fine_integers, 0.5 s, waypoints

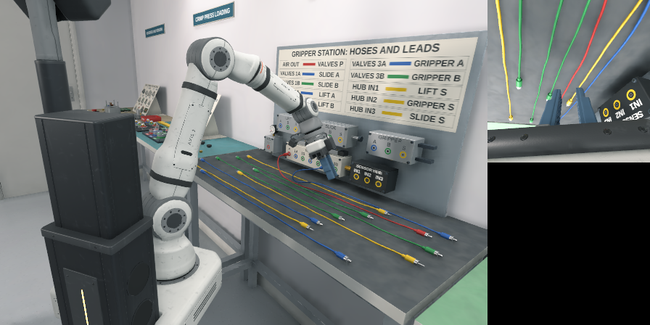R 426 -385 91, -10 -48 -87, 98 -20 0, 21. Base. Camera -528 -422 408, 90 32 -30, 34 -94 2
42604,-38541,9129,21425,17516,-5634,2079,0,0,0

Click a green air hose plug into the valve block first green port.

34733,-48851,5020,24893,13465,-6662,2079,1,0,0
